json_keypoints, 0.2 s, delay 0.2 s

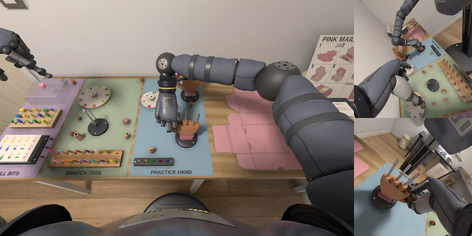R 418 20 101, -3 3 -100, -100 -1 3, 10, tips 15 34 124, 24 59 126, 6 60 125, -10 41 60, -21 40 54. L 440 410 323, 0 0 -100, -9 100 0, 72, tips 15 12 123, 15 -106 124, 6 -44 74, -10 -40 66, -22 -39 60. Base. Head 0 56. Camera 121 0 590, 56 0 -83, 0 -100 0
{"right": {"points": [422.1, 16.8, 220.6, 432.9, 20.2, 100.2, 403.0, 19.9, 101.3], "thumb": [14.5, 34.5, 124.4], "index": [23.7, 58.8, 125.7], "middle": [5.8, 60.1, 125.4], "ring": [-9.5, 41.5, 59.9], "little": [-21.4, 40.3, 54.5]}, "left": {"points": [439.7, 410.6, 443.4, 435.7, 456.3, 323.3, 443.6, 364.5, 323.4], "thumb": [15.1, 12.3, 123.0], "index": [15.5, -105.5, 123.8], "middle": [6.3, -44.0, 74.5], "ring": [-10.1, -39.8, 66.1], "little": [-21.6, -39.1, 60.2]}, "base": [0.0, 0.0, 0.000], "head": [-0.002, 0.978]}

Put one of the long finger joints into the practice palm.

{"right": {"points": [422.3, 15.9, 219.2, 436.7, 19.4, 98.7, 399.5, 19.1, 100.0], "thumb": [14.6, 30.1, 124.7], "index": [23.8, 63.1, 125.9], "middle": [5.8, 64.4, 125.7], "ring": [-9.6, 41.5, 60.0], "little": [-21.4, 40.3, 54.3]}, "left": {"points": [439.9, 410.3, 443.4, 435.9, 456.0, 323.3, 443.8, 364.3, 323.4], "thumb": [15.0, 12.0, 123.1], "index": [15.4, -105.7, 123.9], "middle": [6.3, -44.0, 74.4], "ring": [-10.1, -39.7, 66.5], "little": [-21.3, -39.1, 60.2]}}
